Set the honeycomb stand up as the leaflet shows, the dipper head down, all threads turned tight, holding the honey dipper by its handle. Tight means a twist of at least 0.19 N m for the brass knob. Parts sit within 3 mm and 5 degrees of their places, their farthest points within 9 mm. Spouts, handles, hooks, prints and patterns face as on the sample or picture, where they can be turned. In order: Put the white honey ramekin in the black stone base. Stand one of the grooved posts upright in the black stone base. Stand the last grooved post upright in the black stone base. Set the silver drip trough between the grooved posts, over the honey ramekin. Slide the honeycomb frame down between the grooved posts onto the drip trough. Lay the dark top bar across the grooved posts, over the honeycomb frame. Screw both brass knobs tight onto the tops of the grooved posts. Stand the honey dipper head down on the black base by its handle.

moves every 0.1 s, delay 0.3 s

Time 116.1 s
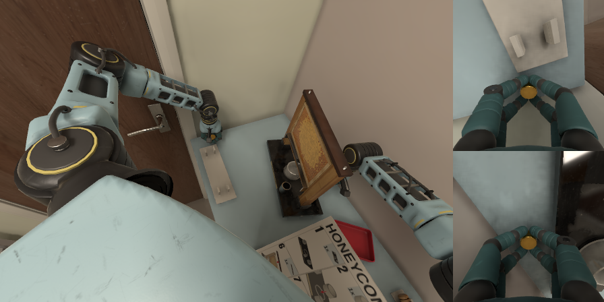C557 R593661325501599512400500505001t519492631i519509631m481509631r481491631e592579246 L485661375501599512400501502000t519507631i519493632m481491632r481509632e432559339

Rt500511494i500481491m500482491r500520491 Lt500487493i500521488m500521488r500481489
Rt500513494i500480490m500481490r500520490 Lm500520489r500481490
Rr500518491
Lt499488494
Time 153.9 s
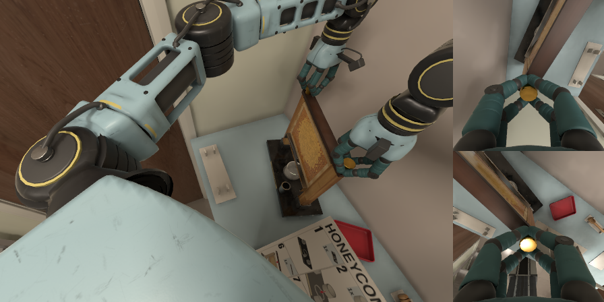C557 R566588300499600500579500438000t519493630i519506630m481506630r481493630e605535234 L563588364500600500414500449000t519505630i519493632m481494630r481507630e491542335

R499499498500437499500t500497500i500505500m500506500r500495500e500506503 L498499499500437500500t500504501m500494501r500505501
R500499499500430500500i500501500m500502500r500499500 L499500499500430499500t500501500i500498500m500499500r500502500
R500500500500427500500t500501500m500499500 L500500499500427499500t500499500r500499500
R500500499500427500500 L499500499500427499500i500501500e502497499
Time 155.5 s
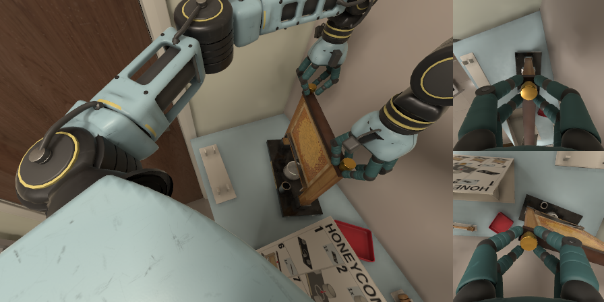C557 R566587300500600500443500582015t519484631i519516631m481516631r481484631e606543236 L563587364500600501597500524016t519516631i519484631m481484631r481516631e491539335

R499500499501426500500 L499499499500426499500e502496498
R499500499501426500500 L499499499500426499500
R499500499501426500500 L499499499500426499500
R499500498500426500500 L499499498499426500500
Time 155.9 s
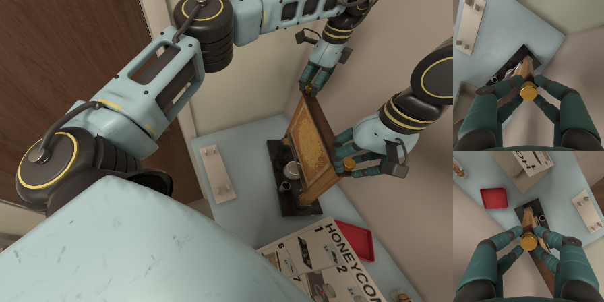C557 R566587300500600500401500515015t519484631i519516631m481516631r481484631e606544236 L563587364500600501549500587016t519516631i519484631m481484631r481516631e491539335

R500499499500426499500e499503502 L499500498499426500500
R500499499500426499500 L499500498499426500500
R500499499501426500500 L499500498500426500500
R499500499500426500500 L498499499500426500500
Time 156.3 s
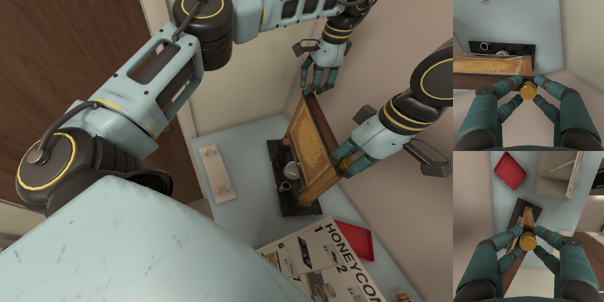C557 R566587300499600500422500438015t519484631i519516631m481516631r481484631e606546236 L563587364500600500471500596016t519516631i519484631m481484631r481516631e492538335

R499500498500426500500e499502502 L498499499500426500500
R499500499501430500500 L499499499500429499500
R499499499501448500500 L499499498500448499500
hold
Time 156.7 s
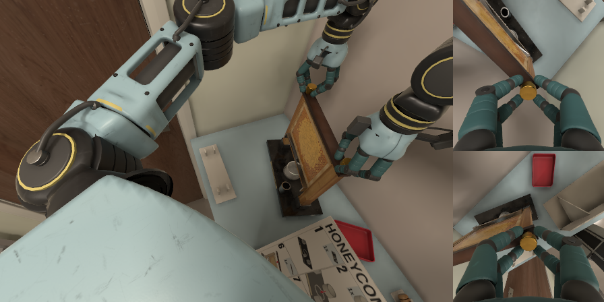C557 R566587300500600500491500400015t519484631i519516631m481516631r481484631e606547237 L563587364500600500410500544016t519516631i519484631m481484631r481516631e492537335

hold
L499499499500496500500
hold
hold
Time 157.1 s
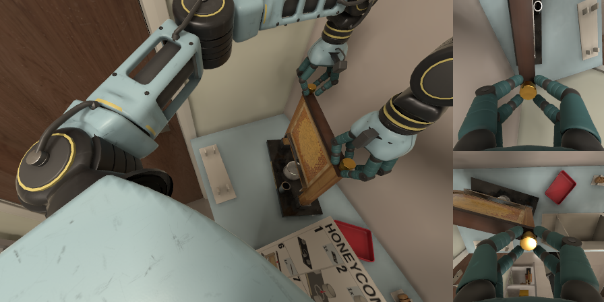C557 R566587300500600500535500406015t519484631i519516631m481516631r481484631e606548237 L563587364501600500400501501016t519516631i519484631m481484631r481516631e491537335

hold
Rt500505500i500496500m500495500r500505500 L498500498t500495500i500505500m500505500r500495500
R499501498 L498501498
Rt500505500i500495500m500494500r500505500 L498501498500501500500t500495500i500505500m500505500r500495500
R499501499500501500500t500505500i500495500m500494500r500505500 L499501499t500495500i500505500m500505500r500495500
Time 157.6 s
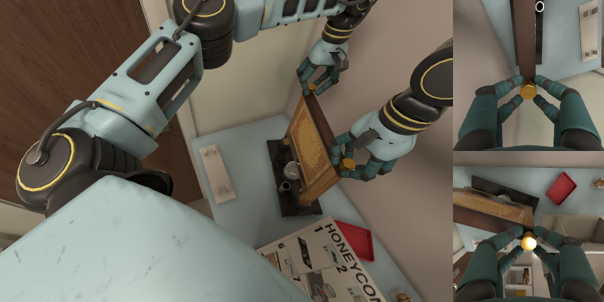C557 R566587300500600500536500407015t519484631i519516631m481516631r481484631e606548237 L563587364500600500400500500016t519516631i519484631m481484631r481516631e492537335

R500501499t500505500i500495500m500494500r500505500 Lt500495500i500505500m500505500r500495500
R500501499500502500500t500500499i500495500m500494500r500505500 L499501499500502500500t500497500i500501500m500505500r500495500
R500501499500508500500t500501500i500499500m500497500 L499501498500508500500t500497499i500505498m500505498r500495498
R499501499500517500500t500507498i500492497m500491496r500508497 L499501498500517500500t500492496i500513494m500512494r500488494
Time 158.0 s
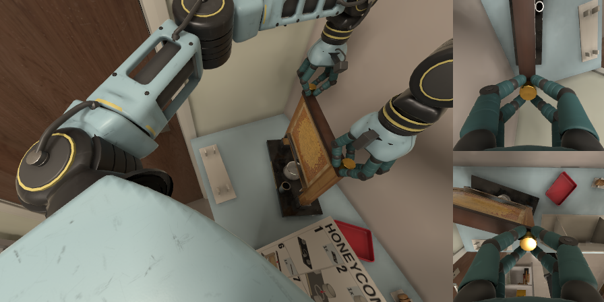C557 R566587300500600500536500407005t519490631i519511631m481510631r481489631e606548236 L563587364500600500400500500005t519510631i519489631m481489631r481510631e491537335

R499501499500534500500t500512495i500486492m500485491r500515492 L499501499501534500500t500487494i500520490m500519490r500481490
R499501499500551500500t500514493i500481490m500479488r500519489e499497501 L499500499501552500500t500491496i500514494m500514494r500486494
R499500499500564500500 L499500499501564500500r500487494
R499500499500570500500 L499500498500570500500t499492496i500515493m500514493r500486493
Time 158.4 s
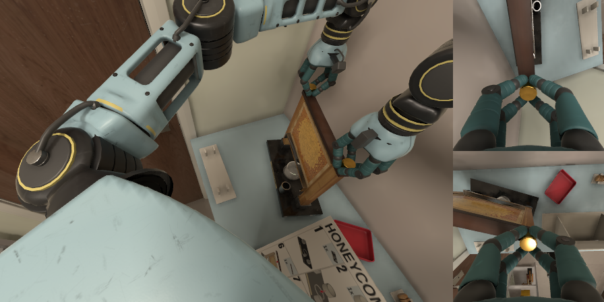C557 R566588300500600500528500404000t519492631i519508631m481507632r481493632e606548237 L563588364500600500400500508000t519507631i519492631m481492631r481507631e492537335

R500500499499572500500 L499500498500572501500t499490495i500517491m500516491r500484491
R500500499499573500500e499496501 L499500499500573501500t499489494i500518490m500517490r500482490
R500500499499573500500 L499500499500573500500
R499500499500573500500 L498500499501573500500t500489495m500517491
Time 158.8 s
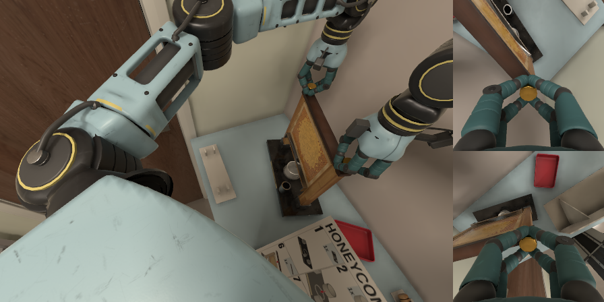C557 R566587300500600501459500409000t519495630i519506630m481505631r481494630e606547236 L563587364501600500430500571000t519505630i519493630m481494630r481506631e491538335

R499499499500573500500e500494499 L498500498501573500500
R499499499500573500500 L499500498501573500500
R500499499500573500500 L499500498500573500500
R500499499500573500500 L499500499500573500500
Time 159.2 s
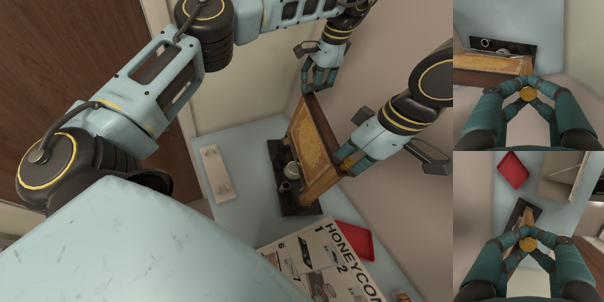C557 R566587300500600500410500457000t519495630i519506630m481505631r481494630e606546236 L563587364500600500493500600000t519505630i519494630m481494630r481506631e492539335

R500500499500573500500 L499500499501573500500
R499500499500573500500e500495499 L499499499501573500500
R499499499500573500500 L498499499501573500500
R499499499500573500500 L498499499500573500500
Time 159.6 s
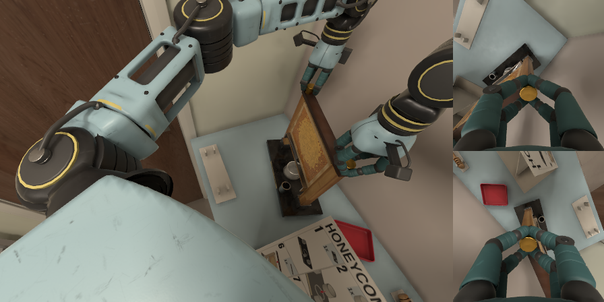C557 R566588300500600500410500544000t519495630i519506630m481506631r481495630e606544236 L563588364500600500574500567000t519505630i519494630m481494630r481506631e491540335

R499499499500573501500 L499499499500573500500
R499499499500573501500e500496499 L499499498501573500500
R500500498500573500500 L499499498501573500500
R499500498500574500500 L498499498501573500500
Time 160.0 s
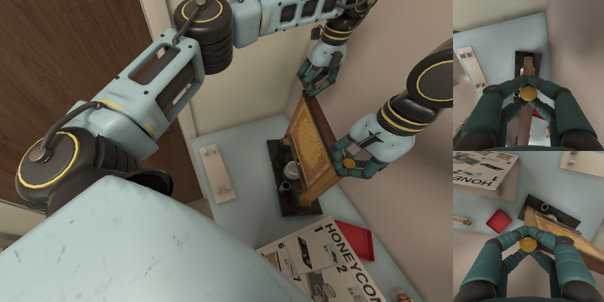C557 R566588300500600500469500595000t519494630i519505630m481506631r481495630e606543236 L563588364500600500600500494000t519505630i519494630m481494630r481506631e491540335

R499500498500574500500e499492499 L498499498500573500500
R499500498500574500500 L498499498500573500500
R499500499500573500500 L499499498500573501500
R499500498500573500500 L499499498501573500500t499494497i500514494m500511495r500487494
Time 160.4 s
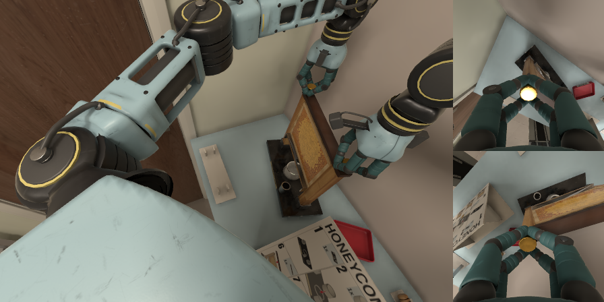C557 R566588300500600500547500588000t519494630i519505629m481506631r481496630e606541235 L563588364500600500565500424000t519504630i519493630m481494630r481506631e491541336

R499499499500573500500 L499499498501573500500t499494497i500515493m500512494r500486493
R498499499500574500500e499493499 L499500499500573500500i500514493m500511494r500487493
R498500499500574500500 L499500499500573501500i500516493m500512494r500485493
R499500500500570500500 L499500499500570501500i500515493m500511494r500486493
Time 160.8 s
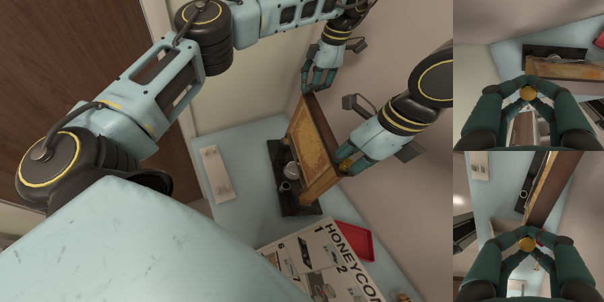C557 R566588300500600500593500537000t519494630i519505629m481506631r481496629e606539235 L563588364500600500501500400000t520503630i519492631m481495630r481506631e491541336

R499500500500551500500 L499500498500551500500t499493497i500517492m500512494r500484492
R499500500500530500500 L499500498500530500500t499494497i500516493r500485493
R499500500 Lt499492496i500518491m500513493r500483491
Rr500515492 Lt499491495i500520490m500515492r500481490
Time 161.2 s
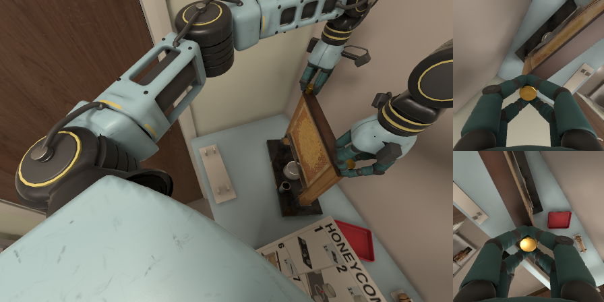C557 R566588300500600500588500452000t519494630i519505629m481507631r481497629e606537235 L563588364500600500423500436000t519503630i519492631m481496630r481507631e492542336

hold
hold
R500499499m500480489 L499499498500499500500
R500499499500499500500t499505497i500493496m500488493r500507496 Lt499498498i500512494m500507496r500489494
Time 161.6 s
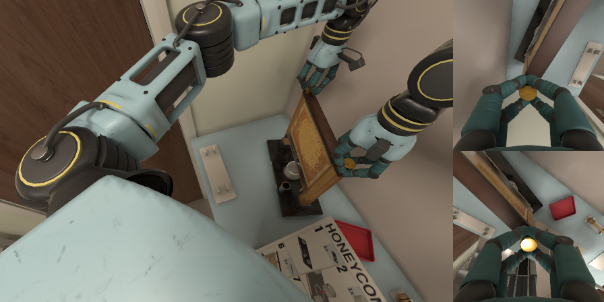C557 R566588300500600500578500438000t519494630i519504629m481507631r481497629e606537235 L563588364500600500413500450000t519503629i519492631m481496630r481507631e492542336

R500498499500497500500t499492500i500508500m500504498r500491500 L499498498500497500500t499511501i500496498m500491500r500505498
R499497499500491500500t499483501i500519502m500516500r500480502 L499497498500491500500t499520502i500485500m500481502r500516500
R499497499500473500500t500484501i500521502m500516500r500478502 L499497498500473500500t499521502i500483501m500479502r500517501
R499498498500453500500t500489501i500519502m500516501r500482502e500502501 L498497499500453500500i500484500m500480501r500513501e502495497
R499499498501438500500i500508500m500507500r500493500 L498499499500438500500t500505500i500493500m500492500
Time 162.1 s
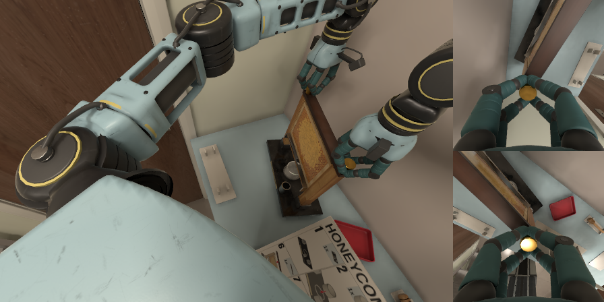C557 R566587300500600500579500439000t519490630i519507629m481509630r481494629e606537234 L563588364500600500414500448002t519508630i519490630m481494629r481509630e492542335

R500499499501430500500i500501500m500502500 L499499499500430499500i500498500m500498500
R500500499501428500500r500501500 L499499499500428499500t500499500i500501500m500502500
R500500499500427500500e501507501 L499499498500427499500
R499500499500427500500 L499499498500426500500
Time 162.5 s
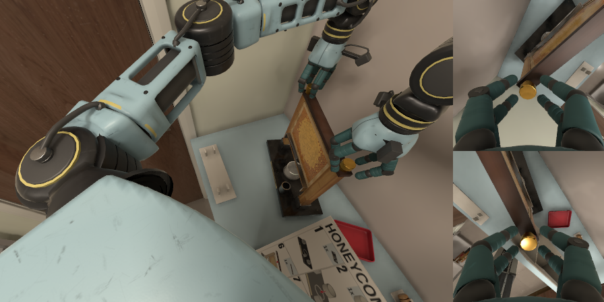C557 R566587300500600500599500484034t519476631i519526631m481525631r481475631e606538235 L563587364500600500449500414035t518526631i519474631m481474631r481524631e492540335

R499499499500430500500 L498500498500430500500
R502499497500449500500 L496500496500449500500
R506500495500470500500 L492500494500471500500
R509500492 L489499492
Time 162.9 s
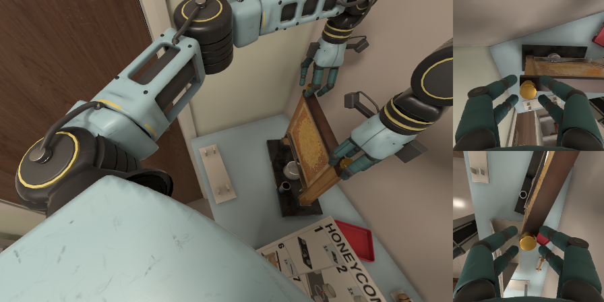C557 R566587300500600500586500552032t519476631i519525631m481525631r481475631e606540235 L563587364500600500517500401033t518525631i519475631m481475631r481524631e491540335

R511500491 L487499490
R509499492 L490499492
hold
hold
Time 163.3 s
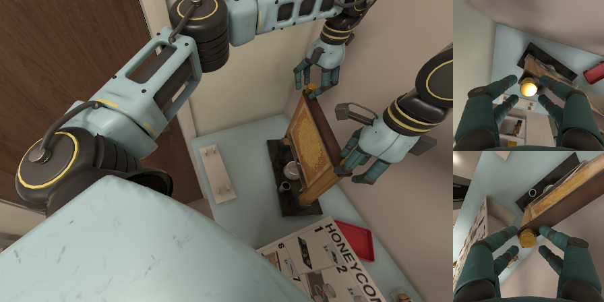C557 R568587299499600500554500584032t519476631i519524631m481525631r481475631e607541233 L561587363500600500558500419033t518525631i519475631m481476631r481524631e487539337

R500500499 L498500498500500500500
hold
hold
hold
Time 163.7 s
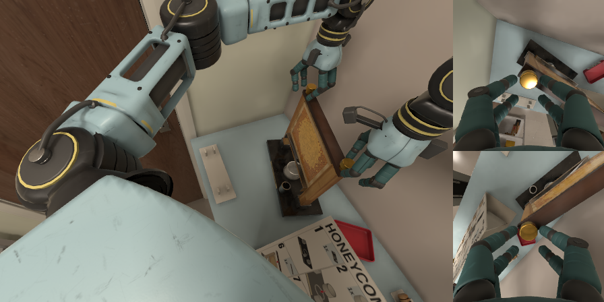C557 R570587298499600500554500584032t519476631i519524631m481525631r481475631e608542232 L559587362500600500559500419033t518525631i519475631m481476631r481524631e486539338

R499499499500501500500t500506500i500495500m500495500r500505500 L500499499t500495500i500505500m500505500r500495500
L500499499500501500500
R499499499t500506500i500495500m500495500r500505500 Lt500495500i500505500m500505500r500495500
R499500499501501500500t500501500i500495500m500495500r500505500 Li500505500m500505500r500495500
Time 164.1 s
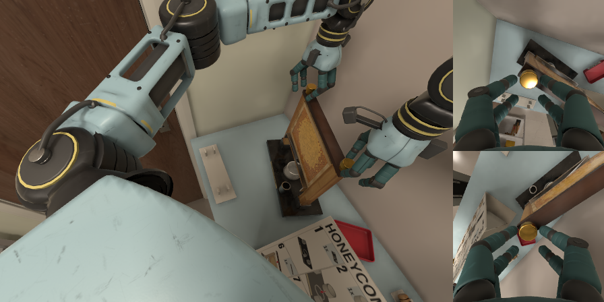C557 R570587298499600500554500584032t519476631i519524631m481525631r481476631e608542232 L559587361500600500559500419033t518524631i519475631m481476631r481524631e485539338

Ri500499500m500495500r500505500 Lt500500499i500500501m500505500r500495500
R499500499t500500499m500495500r500505500 Li500499500m500505500r500495500
Ri500500499m500495500r500505500 Lm500505500r500495500
Rm500495500r500505500 L500500499i500500499m500505500r500495500
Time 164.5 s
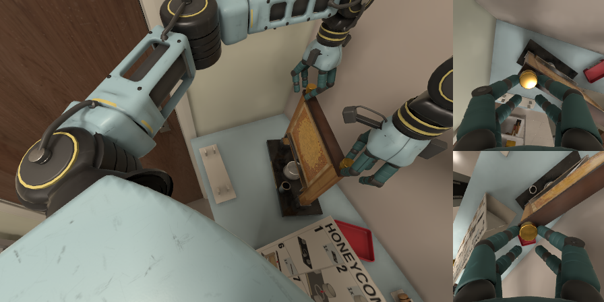C557 R570587298499600500555500584024t519479632i519520632m481518631r481483631e608542232 L559587362500600500558500418025t518520631i519479632m481483631r481517631e486539338

Rm500495500r500505500 Lt500501500m500505500r500495500
Rm500495500r500505500 Lm500505500r500495500
Rm500495500r500505500 L499499499m500505500r500495500
R499499499500501500500i500501500m500495500r500505500 L499499499500501500500m500505500r500495500
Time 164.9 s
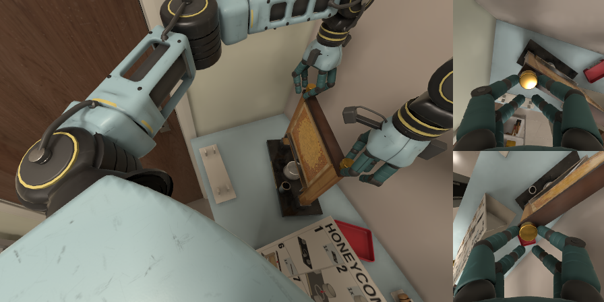C557 R570587298499600501555500583025t519479631i519521631m481513631r481488631e608542232 L559587362500600500558500418026t518521631i519479631m481488631r481512631e486539338

Ri500500501m500497500r500503500 Lm500505500r500495500
R498499499500503500500t500512496i500482494m500484491r500516491 L499499499500504500500t500489497i500517494m500516492r500484492
R498500498500510500500t500523490i500465483m500469478r500531478 L498499500500510500500t500477490i500534483m500531478r500469478
R497500497500517500500t500530483i500457470m500461465r500539465e499495500 L497499501500517500500t500470484i500544471m500540464r500460464
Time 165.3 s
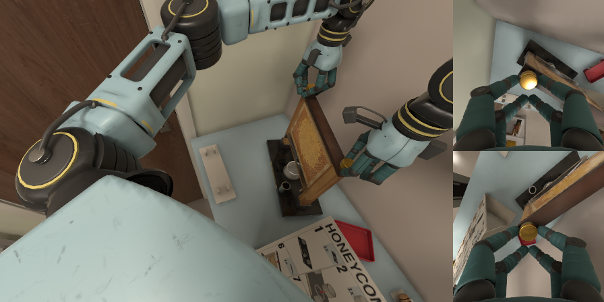C557 R570587298499600500556500583026t519479631i519521631m481507631r481493632e608542232 L559587362500600500557500418027t518522631i519479631m481493631r481507631e486539338

R497499496500522500500i500458471m500463467r500538467 L497499502500522500500t500472485m500538466r500461466
R497499496500525500500t500529484i500458471m500462467r500538467 L497499502500525500500t500472485i500543471m500538466r500461466
R496499496500526500500 L497499503500526500500
R496499496500526500500 L498499503500526500500
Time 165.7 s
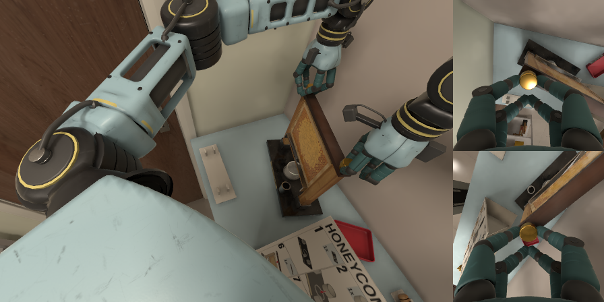C557 R569587297500600500567500574019t518482630i519518631m481505630r481495630e608541231 L559587362500600500545500411020t519518629i519482630m481495630r481505630e486539338

R496499496499526500500 L498499503500526500500
R496499496499527500500 L499499503501526500500
R496499496499527500500 L499499503501526499500
R496499496500526500500 L499499503500525499500
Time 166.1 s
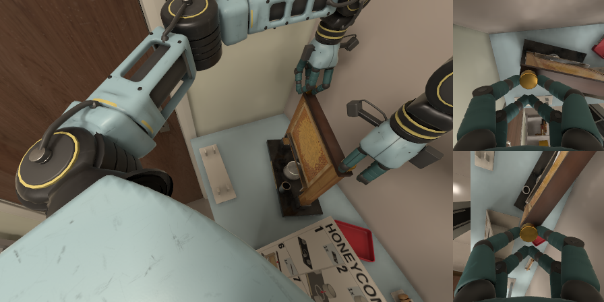C557 R568587296500600501585500553019t517483630i519518631m481505630r481495630e608540231 L558587363500600500518500402020t519518629i519482630m481495630r481505630e486540338

R497499496500519500500 L499499502500519500500
L499499500500511500500
Rt502528485i499457470
hold
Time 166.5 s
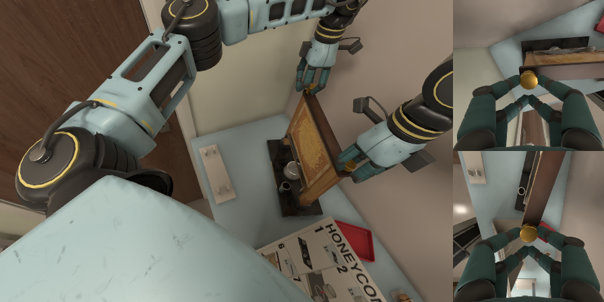C557 R567587296500600500596500529019t517483629i519518631m481505630r481495630e608539231 L558587365500600500492500400020t520518629i519482630m481495630r481505630e486540338

hold
hold
R498500498500509500500
R497500498500516500500
R496500498500516500500i499457470
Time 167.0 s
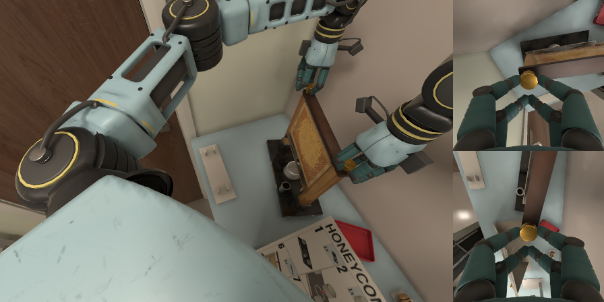C557 R567587296500600500597500525019t517482630i519518631m481505630r481495630e608539231 L558587365500600500489500401020t520518629i519482630m481495630r481505630e486540338

Ri499457470 Li501542471
Ri499457470 Li501542471
Ri498457470 Li501542471
Ri498457470 Li502542471
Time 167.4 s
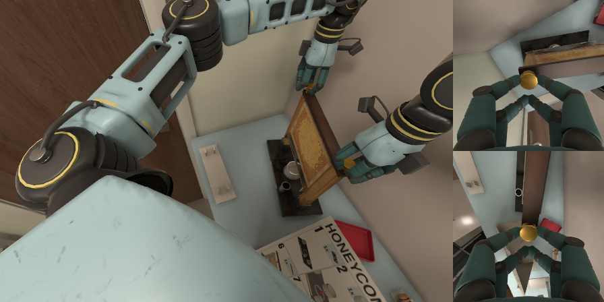C557 R567587296500600500599500515019t517482630i519518631m481505630r481495630e608539231 L558587365500600500489500401020t520518629i519482630m481495630r481505630e486540338

Ri498457470 Li502542471
Ri498457470 Li502542471
Ri498457469 L499499499i502542471
Ri498457469 L498499499i502542471
Ri498457469 Li502542471
Ri498457469 L497499500i502542471
Ri498457469 Li502542471
Ri498457469 Li502542471
Ri498457469 Li502542471
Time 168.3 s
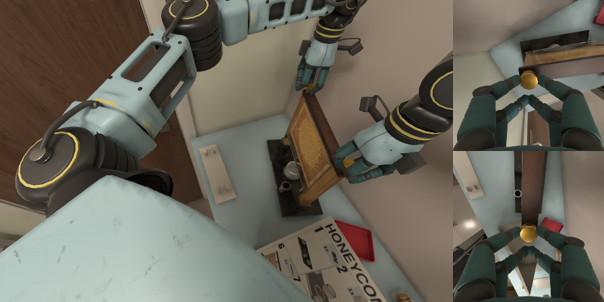C557 R566587296500600500599500510019t518483629i519518631m481505630r481495630e608539232 L558587365500600500488500401019t520518630i519483630m481495630r481505630e486540338

Ri498457469 Li503542471
Ri498457469 Li503542471
Ri498457469 Li503542471
R500500497t501522490i498465480m500469477r500531477 Lt499478490i502534480m500531476r500468476
R500500497500498500500t500508497i499487495m500488494r500512494 L498499499500498500500t499492498i501513496m500512494r500488494
R500500497500496500500t500499500i500501500m500501500r500499500 L498499499500496500500t500501500i500499500m500499500r500501500
R501500498500494500500t500497500i500503500m500503500r500497500 L498499498500494500500t500503500i500497500m500497500r500503500
R501500498500493500500t500495500i500504500m500505500r500495500 L499500498500493500500t500504500i500495500m500495500r500505500
R501500499500493500500t500491501i500508500m500516500r500484500 L499500497500494500500t499508500i500491500m500483500r500517500
R500499499500494500500m500516501r500484501 L499500498500494500500t499508500i500493500
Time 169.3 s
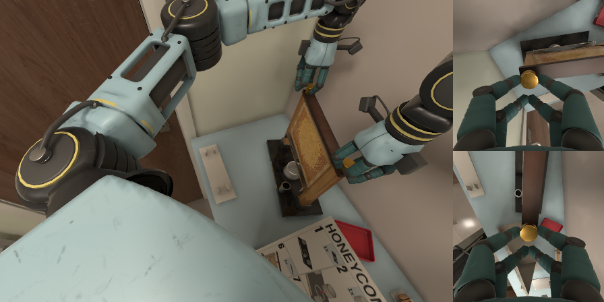C557 R566587296500600500599500514024t518480630i519521631m481507630r481493631e608539231 L558587365500600500492500400025t520522630i519481631m481493631r481507631e486540338

R500499499t500498501i500502500 Lt499503501i500498500r500513500
R500499499500497500500t500502500i500498500 L499499498500496500500t499497501m500494500
R500500499500497500500t500503500m500503500r500497500
R500500499500497500500 L499499498500497500500t500497500
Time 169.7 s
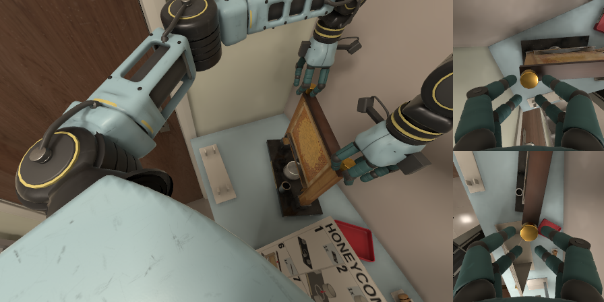C557 R567587296500600500598500520039t518473631i519528631m481522631r481478631e608539231 L558587365500600500498500400039t519529630i519474631m481478631r481522631e486540338

R500499499 L499499498
R500498499 L499498498
R499497499e499495500 L499497498
R499496499e499495500 L499496498
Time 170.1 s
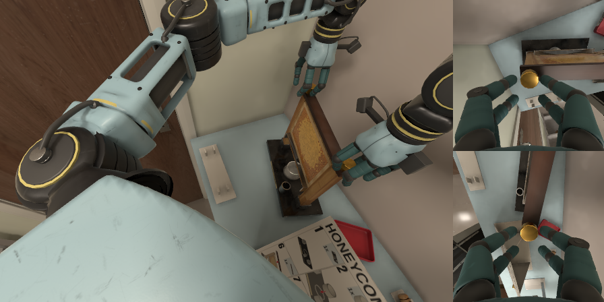C557 R567587296500600500597500523033t518475631i519525631m481524631r481476631e608539231 L558587365500600500501500400034t519525631i519475631m481476631r481525631e486540338

hold
hold
hold
hold
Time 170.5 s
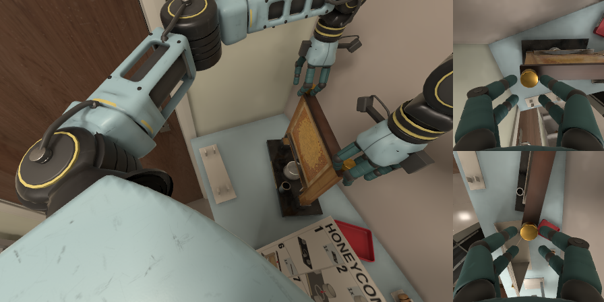C557 R567586296500600500597500524033t518475631i519525631m481525631r481475631e608538231 L558586364500600500502500400034t519525631i519475631m481476631r481525631e486540338

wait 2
R499492498 L499491499m500499500r500501500
R499483498 L498482498
R497468494500497500500 L495468494501501500500
R494456488500493500500 L490460487501503500500
R489450478500488500500 L480465475500505500500
